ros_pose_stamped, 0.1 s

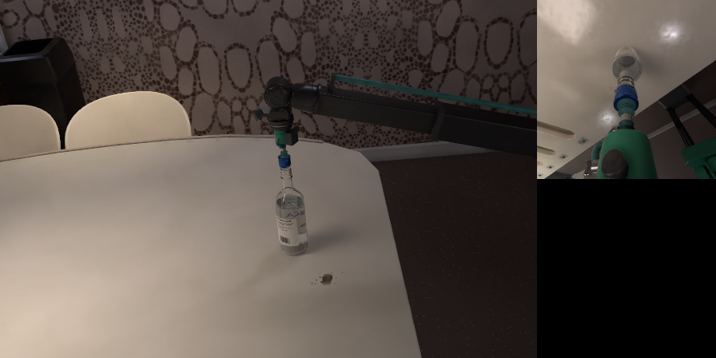R 1030 -54 296, 1 0 -100, -55 -84 0, 0. Camera 934 1524 1144, 8 -86 -50, -99 -3 -11
pose: {position: {x: 1.0302, y: -0.0541, z: 0.2960}, orientation: {x: -0.958, y: 0.285, z: -0.003, w: 0.001}}
gripper: {position: 0.0000}

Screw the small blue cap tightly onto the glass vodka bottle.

pose: {position: {x: 1.0299, y: -0.0520, z: 0.2986}, orientation: {x: -0.958, y: 0.285, z: -0.003, w: 0.001}}
